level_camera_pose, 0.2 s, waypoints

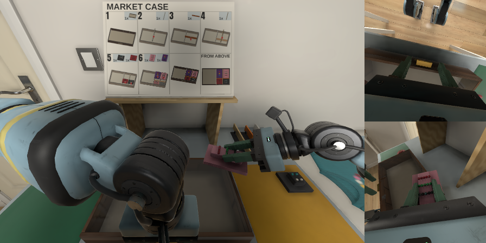R 133 281 279, -81 50 32, 35 -2 93, 33. L -33 339 93, -1 100 -6, -100 -1 -1, 68. Base. Head 0 32. Camera 420, 0 53 85, 100 0 0
R533570320419550532535498593033 L492585273499600494400499499068 B500500500 E500500

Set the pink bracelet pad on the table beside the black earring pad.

R546572317418550529532498595020
